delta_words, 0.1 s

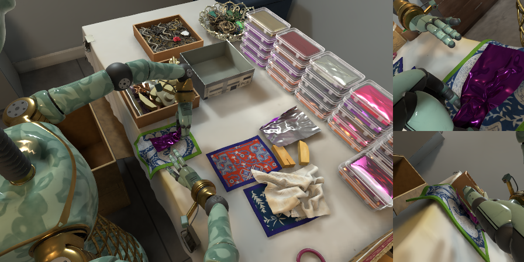R 5 721 364, -13 92 36, -46 -38 80, 24, tips 47 87 62, 22 118 85, 3 128 86. L -12 712 531, -15 99 -5, -33 0 95, 18, tips 13 -17 104, 13 -59 105, 5 -37 61. Camera 1476, 5 79 61, 100 -6 0

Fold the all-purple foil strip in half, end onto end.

R right 0t499500500i500502497m500500500 L left 1 up 8 away 1 open 1t500501500i500499501m500500499
